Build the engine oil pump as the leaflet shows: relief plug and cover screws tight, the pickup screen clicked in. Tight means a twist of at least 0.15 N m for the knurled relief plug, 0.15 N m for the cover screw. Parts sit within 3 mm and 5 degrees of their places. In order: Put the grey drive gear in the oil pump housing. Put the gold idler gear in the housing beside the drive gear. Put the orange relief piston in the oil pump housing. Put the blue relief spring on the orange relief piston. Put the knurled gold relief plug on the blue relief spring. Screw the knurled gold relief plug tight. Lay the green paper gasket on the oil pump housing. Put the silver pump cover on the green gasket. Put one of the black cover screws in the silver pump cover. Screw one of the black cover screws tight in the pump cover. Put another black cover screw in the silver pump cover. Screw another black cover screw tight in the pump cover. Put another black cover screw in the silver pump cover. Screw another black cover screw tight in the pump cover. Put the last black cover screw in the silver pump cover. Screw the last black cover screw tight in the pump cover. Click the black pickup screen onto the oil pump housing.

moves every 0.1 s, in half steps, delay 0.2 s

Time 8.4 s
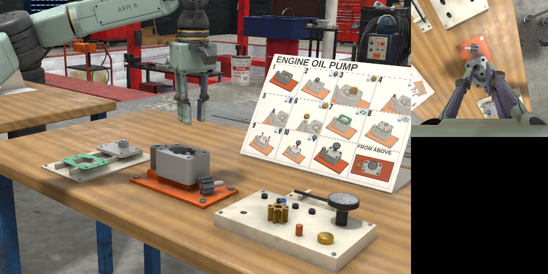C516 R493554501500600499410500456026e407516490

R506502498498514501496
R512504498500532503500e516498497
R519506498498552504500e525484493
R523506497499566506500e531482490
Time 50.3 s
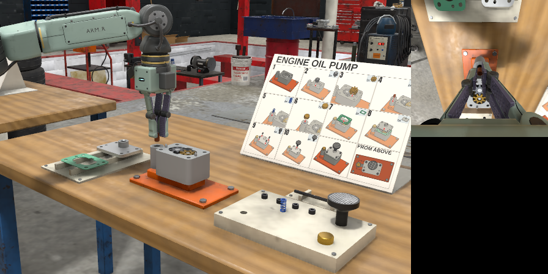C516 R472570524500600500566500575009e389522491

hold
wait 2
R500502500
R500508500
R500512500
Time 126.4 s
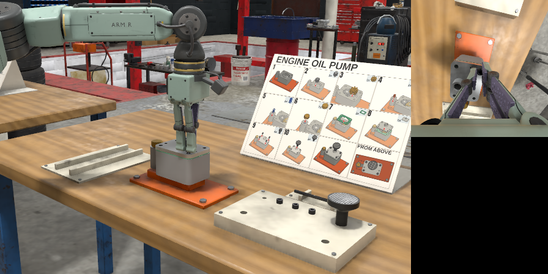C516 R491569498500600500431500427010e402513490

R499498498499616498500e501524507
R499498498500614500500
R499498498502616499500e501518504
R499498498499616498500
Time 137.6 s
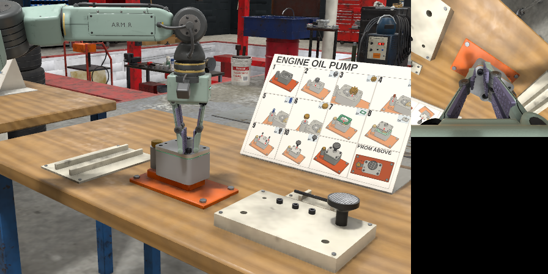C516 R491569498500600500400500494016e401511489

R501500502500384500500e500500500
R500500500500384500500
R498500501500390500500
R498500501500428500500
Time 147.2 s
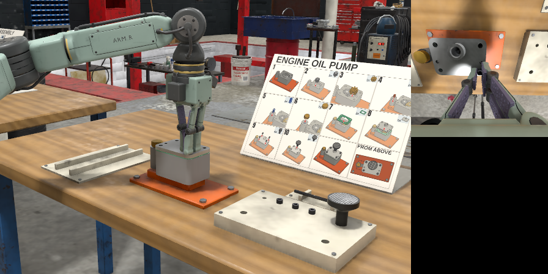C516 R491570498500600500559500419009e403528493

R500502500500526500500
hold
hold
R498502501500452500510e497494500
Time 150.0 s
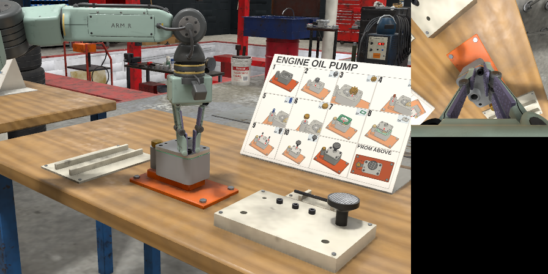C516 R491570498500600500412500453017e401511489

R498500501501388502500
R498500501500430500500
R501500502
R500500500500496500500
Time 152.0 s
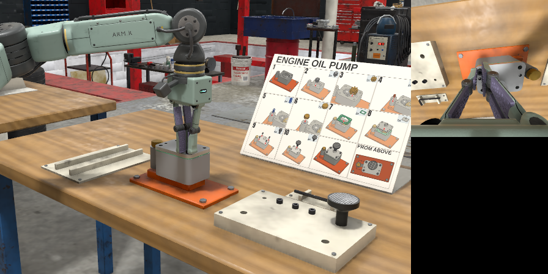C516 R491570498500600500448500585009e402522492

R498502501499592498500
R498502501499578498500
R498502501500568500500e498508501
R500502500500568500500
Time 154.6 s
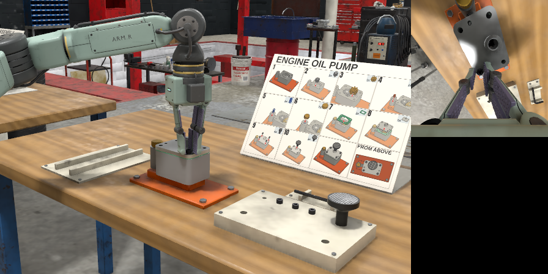C516 R491570498500600500591500542017e402526493

R528466487500466500500e523444487
R552482475500438500500e545456486
R567504466500420500500e562478488
R569514464500414500500e565488488
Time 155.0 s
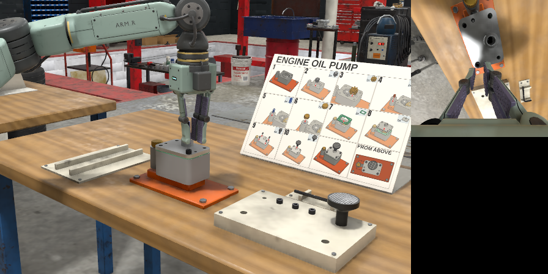C516 R496564495500600500578500562017e407518490

R571518463500412500500e565492485
R572518465500410500500e567500484
R573520463500408500500e571508483
R571520463500412500500e569508480
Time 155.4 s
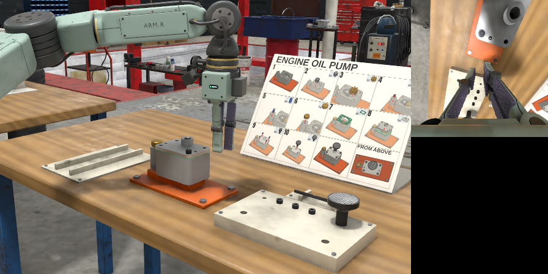C516 R512567488500600500525500597017e422516487

R571520463500410500500e569502474
R572520465500410500500e568502470
R570520466500414500500e567504468
R564522468502418499500e563506469
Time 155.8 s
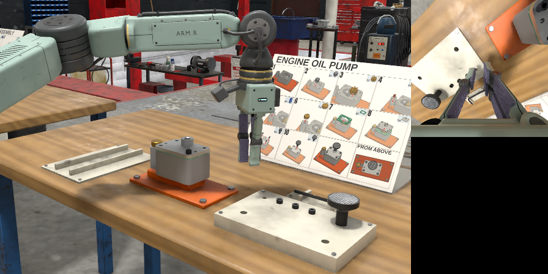C516 R527571480500600500462500592017e437517482

R545532476502442499500
R524540488502468499500
R509532495500486500500
hold
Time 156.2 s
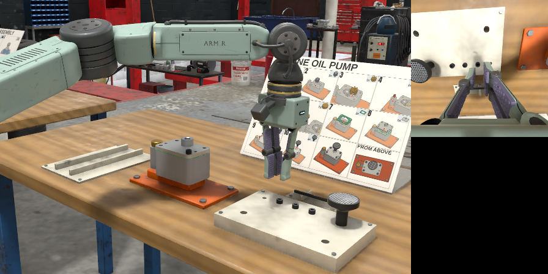C516 R537577475500600500426500568017e447520477

R500502500
hold
hold
hold
hold
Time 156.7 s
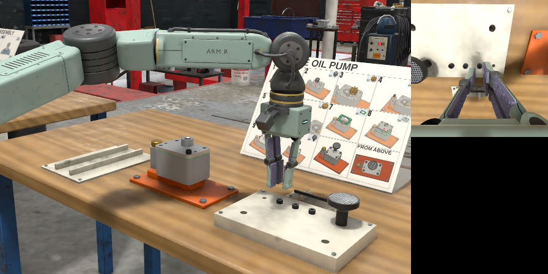C516 R537579475500600500425500566017e447521477

hold
R500516500500500500504
R502532499
R500542497
R500536497
R500522500
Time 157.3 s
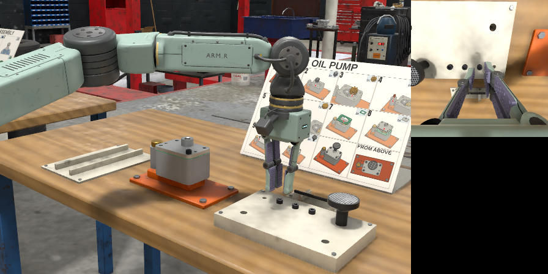C516 R537584475500600500425500566021e447524478

R498510501e498500501
Re496494501
hold
hold
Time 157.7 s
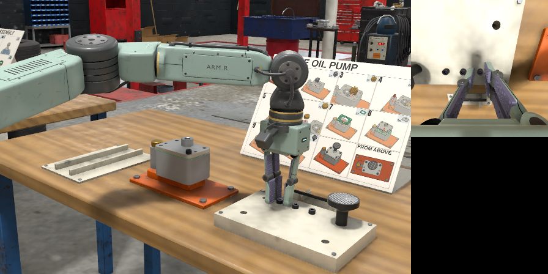C516 R537588475500600500425500566021e447525478

hold
R500500500500500500479
hold
hold
hold
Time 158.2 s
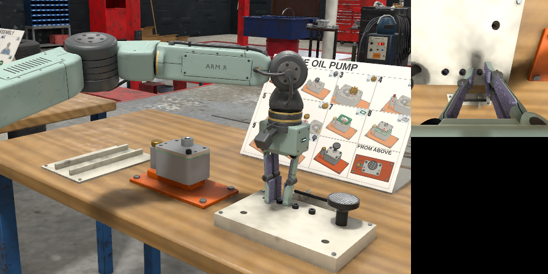C516 R537588475500600500425500566016e447525478

hold
hold
hold
hold
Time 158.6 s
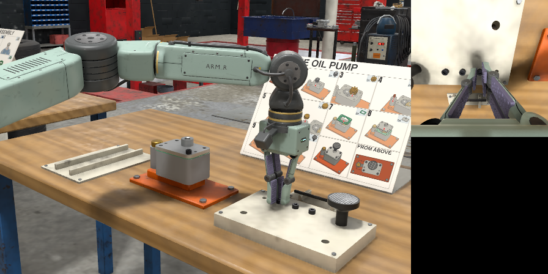C516 R537588475500600500425500566009e447524478

hold
hold
R500478500
R497454503500496500500
R484426515500480500500
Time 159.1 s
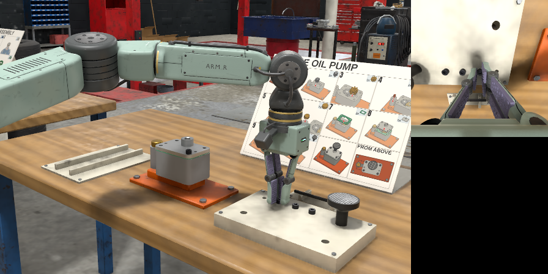C516 R537588475500600500425500566009e447524478

R466416531500460500500e467450507
R447432549500438500500e447452515
R431454561500420500500e432460522
R425472566498414501500e428472523
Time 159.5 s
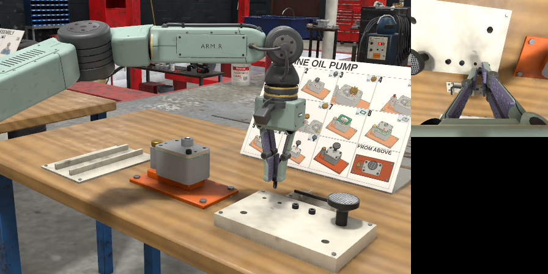C516 R532572479500600500413500549009e440515480

R425472569498412501500e430472518
R423472570498410501500e430480518
R425472566498412501500e434494517
R423472568500410503500
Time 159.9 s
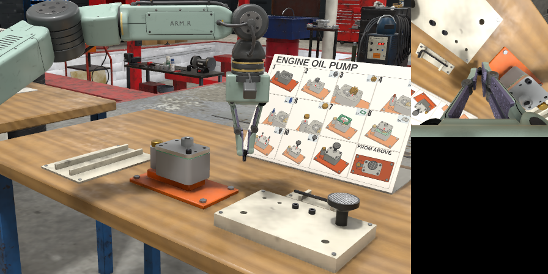C516 R516566494501600500401501488008e424509484

R425472569500410503500
R423470570501410502500e439492508
R423476568500412500500e442498508
R428492564500416500500
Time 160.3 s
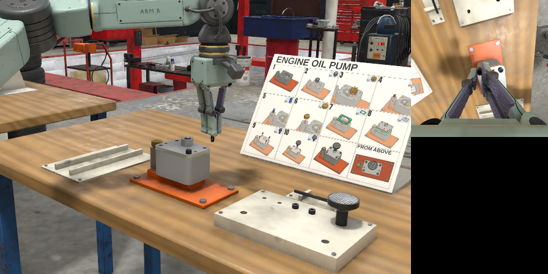C516 R500559508500600500429500429008e411508487

R436510557498424501500
R458532540500450503500
R481544518501476502500
R495534504
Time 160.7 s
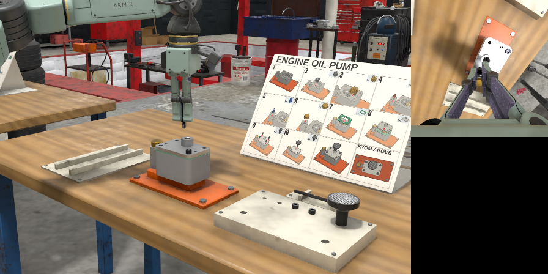C516 R485559521501600499480499402008e401509488

R500514500
hold
hold
hold
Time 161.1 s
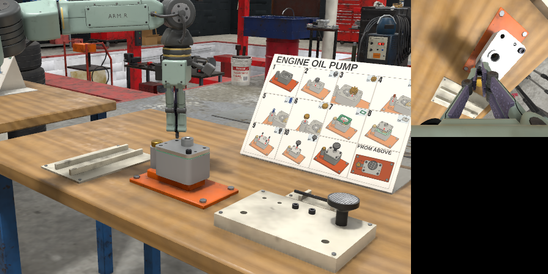C516 R484565522500600500486500401008e400510489

R500502500
R500506500
R500510500
R500510500
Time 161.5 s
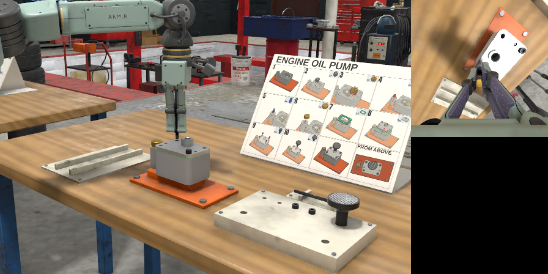C516 R484565522500600500486500401008e400511489

R500510500
R500510500
R500510500
R500510500
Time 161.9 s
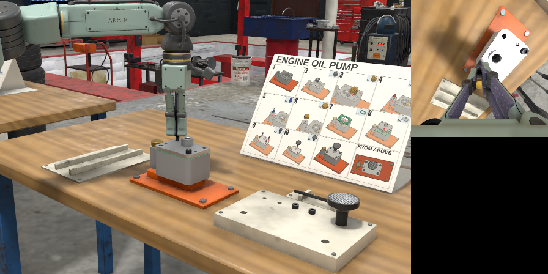C516 R484568522500600500486500401008e400512489

R500510500
R500510500e500498500
R500500500
hold
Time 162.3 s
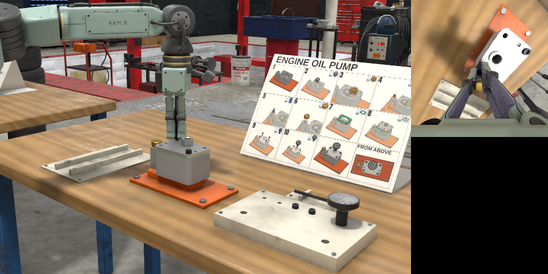C516 R484569522500600500486500401008e400512489

hold
hold
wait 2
R500500500500548500500
R500500500500594500500
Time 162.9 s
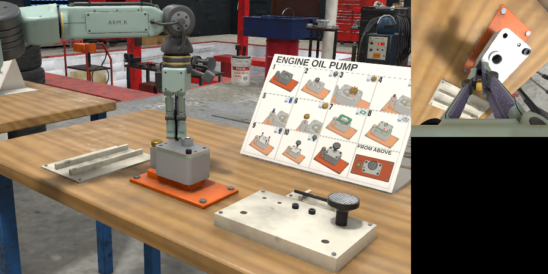C516 R484569522500600500486500401008e400512489

R500500500502614499500e498522507
R500500500500616497500
R500500500499616498500e498516504
R500502500500616500500
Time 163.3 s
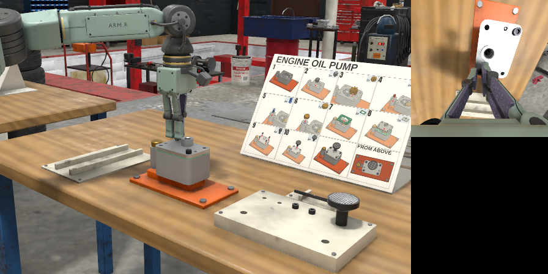C516 R484569522500600500428500430008e400517491

R500502500502616499500e501514504
R500502500502618499500
R500502500502616499500e500512503
R500502500500616500500
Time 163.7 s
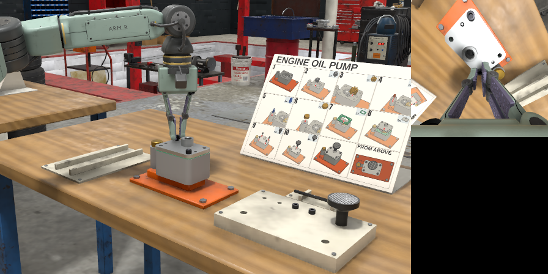C516 R484569522500600500400500508008e400520491

R500502500500618500500e498510501
R498502501500614497500
R498502501500616497500e494512502
R498502501500616500500
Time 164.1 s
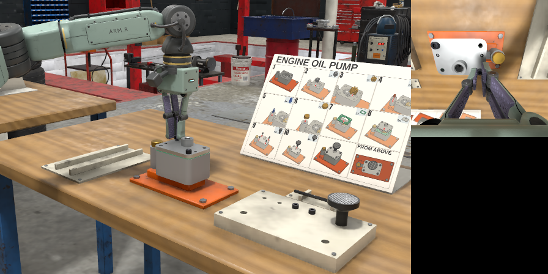C516 R484569522500600500441500581008e400522492

R498502501500616500500e501510502
R498502501502618499500
R498502501502616499500e496508501
R498502501500614500500
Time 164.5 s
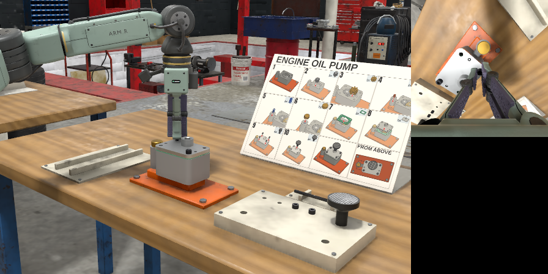C516 R484569522500600500523500597008e400525492

R498502501500618500500e501508502
R498504501499618498500
R500504503500614497500e498506501
R500504503502618499500
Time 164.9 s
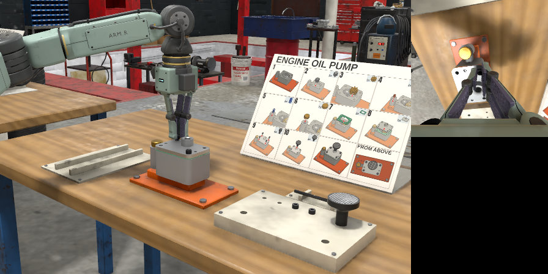C516 R484569522500600500588500548008e400527493

R501504502502616499500e501506502
R501504502500618500500
R501504502500618500500e500508500
R501504502502610499500
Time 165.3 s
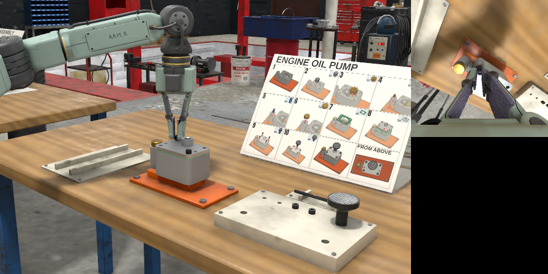C516 R484569522500600500594500465008e401528493

R500504500502568499500
R500504500500528500500
hold
hold
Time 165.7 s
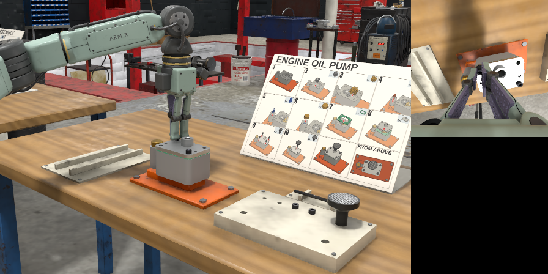C516 R484569522500600500555500417008e401529493

R498504501500452500510e497494500
R498504501498404501508
R498504501498382501500e496492498
R503506497500378500500
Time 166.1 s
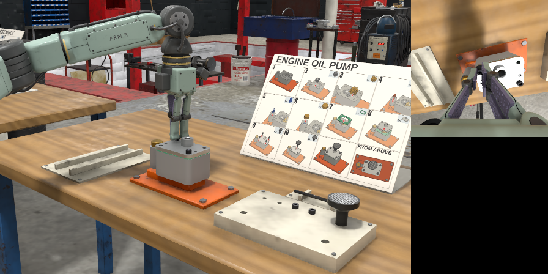C516 R483569522500600500572500430012e400529493

R502504499500378500500e497492500
R503504500500378500500
R503504500498380501500e499494498
R503504500498378501500
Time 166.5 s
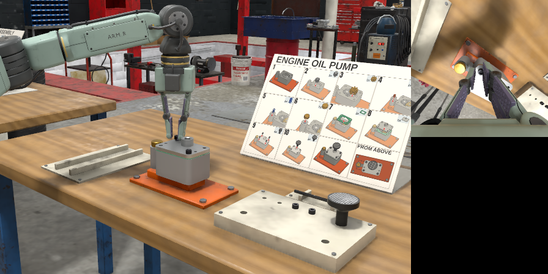C516 R483569522500600500600500510016e400527493

R502502499500380500500e499486498
R502500499501382502500
R502498499500382503500
R502500499498382501500e502490499
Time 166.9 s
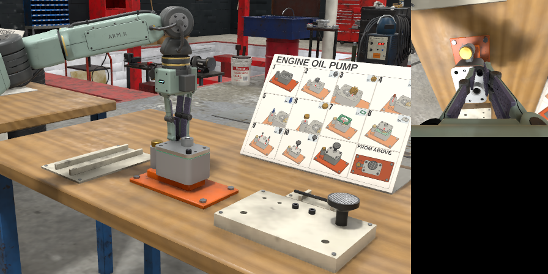C516 R484569522500600500556500583017e400525493

R502500499500380500500
R500500500500382500500e495486497
R501500502500380500500
R501500502498382501500e500488497
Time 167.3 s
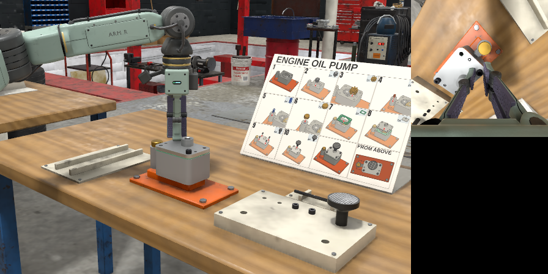C516 R484569522500600500473500596017e400523492

R501500502498380501500
R501500502500382500500e500486497
R501500502500382500500
R498500501498382501500e499484496
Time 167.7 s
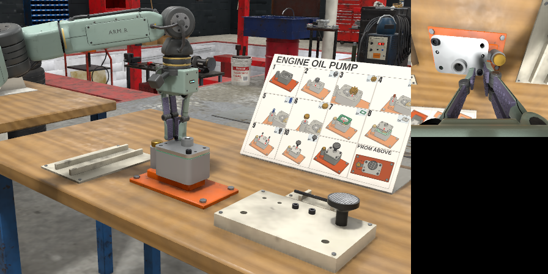C516 R484569522500600500409500541017e400521492

R498500501498382501500
R501498502500384500500e499482496
R501500502500384500500
R498500501501382502500e499482496
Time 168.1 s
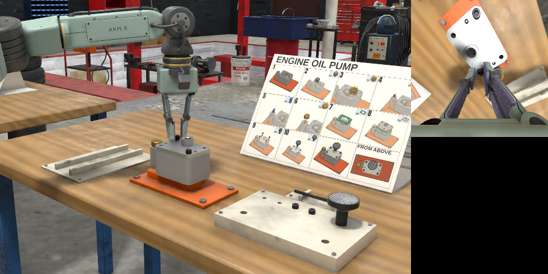C516 R484569522500600500410500457017e400517491

R497500500498382501500
R497498500498390501500e499478493
R498500501500428500500
hold
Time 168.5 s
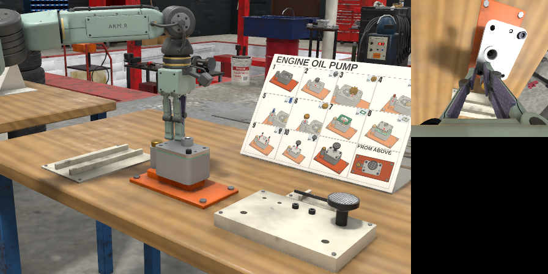C516 R484569522500600500473500404017e400514490

R500502500500496500500
hold
R500500500500508500490
R502500499500548500500
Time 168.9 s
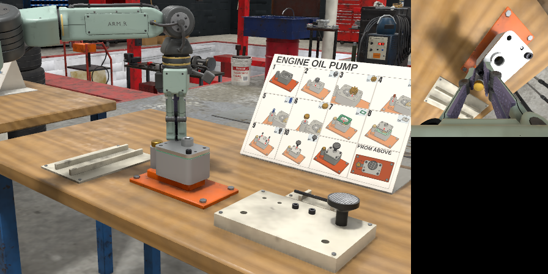C516 R484569523500600500494500400017e400513489

R500500497500592500500
R502500499500616500500e498518504
R501500502502618499500
R500500500500620497500e498514504
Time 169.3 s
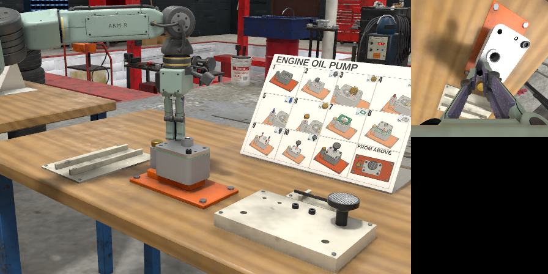C516 R484569522500600500452500412011e400516490

R500500500499618498500
R500500500500616500500e500514503
R500500500502618499500
R500500500502620499500e500512503
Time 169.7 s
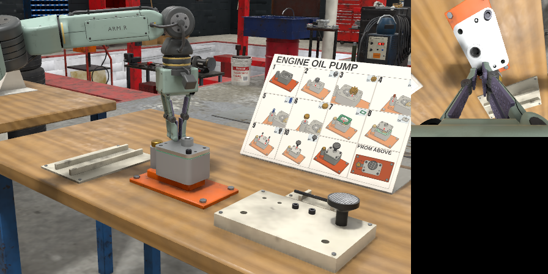C516 R484569522500600500402500480010e400519491

R500500500502618499500
R500500500500618500500e501510502
R500500500500616500500
R500500500502618499500e500512503
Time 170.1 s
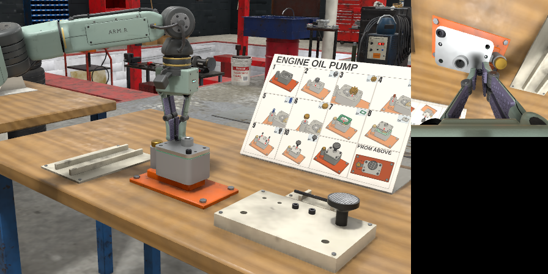C516 R484569522500600500422500563010e400522492

R500500500500618497500e500510503
R498500501499618498500
R498500501502620499500e498508501
R498500501502620499500
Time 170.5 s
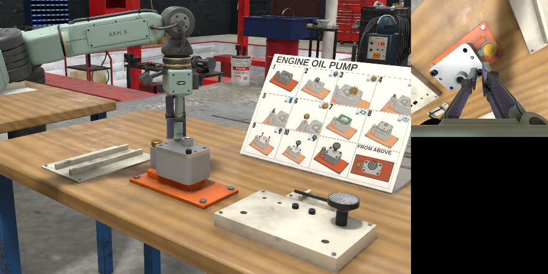C516 R484569522500600500496500600010e400525492

R498500501502618499500e498506501
R498500501500618500500
R498500501500618500500e500506500
R498500501502618499500
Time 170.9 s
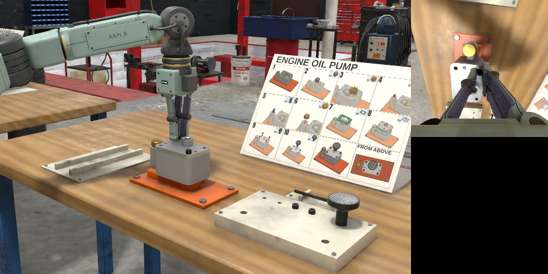C516 R484569522500600500575500567010e400527493

R498500501500618497500e498504501
R500500503499618498500
R500500503500620500500e503504500
R501500502502620499500
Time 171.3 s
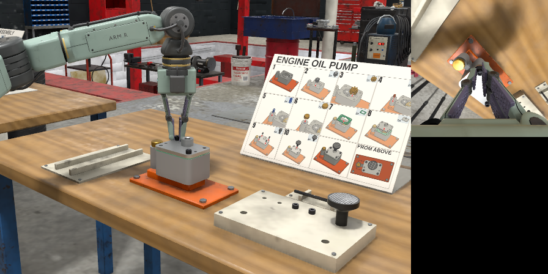C516 R484570522500600500599500487010e401528493

R501500502502608499500e497506500
R500500500502570499500
hold
hold
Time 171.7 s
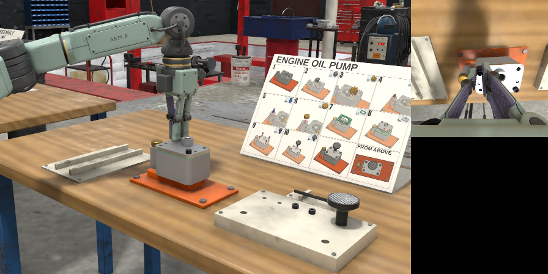C516 R484570522500600500559500419010e401529493

R498500501500500500500
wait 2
R498500501500452500510e500494500
R498500501500404500506
R498500501500382500500e500492500
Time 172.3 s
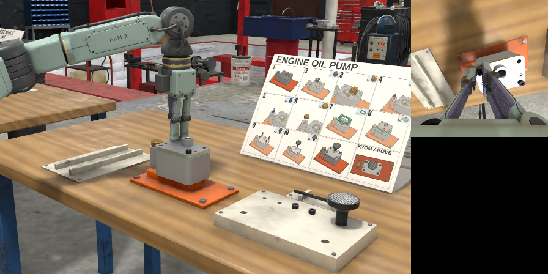C516 R484570522500600500557500418011e401529493

R499500498498382501500
R499500498498382501500e496492498
R502500499500384500500
R502500499500382500500e500492500
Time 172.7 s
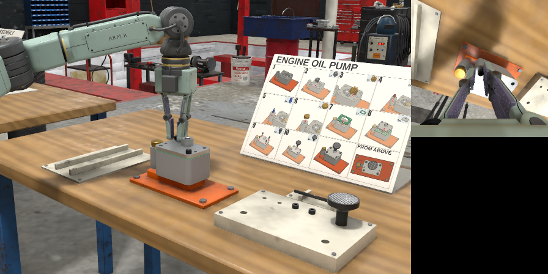C516 R483570522500600500599500489016e400528493

R502500499498382501500
R500500500498380501500e502488499
R502500499500384500500
R502500499501382502500e502488499
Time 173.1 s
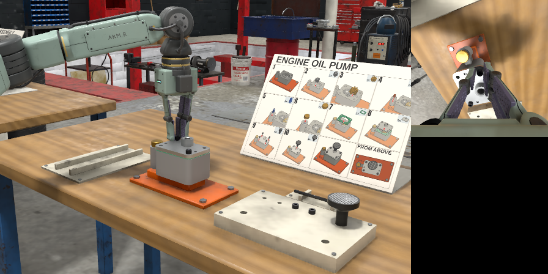C516 R484570522500600500573500569016e400526493

R502500499498382501500
R500500500498382501500e497488497
R500500500500380500500
R501500502501382502500e500488497
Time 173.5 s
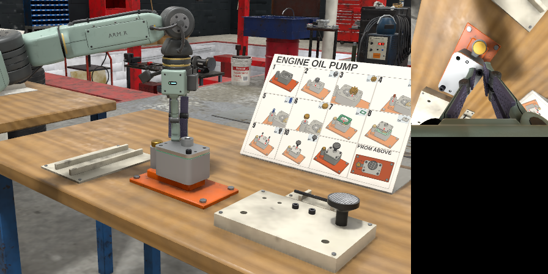C516 R484570522500600500495500600016e400524492

R501500502498382501500
R501500502498380501500e503486497
R501500502500382500500
R501498502500382500500e500484497
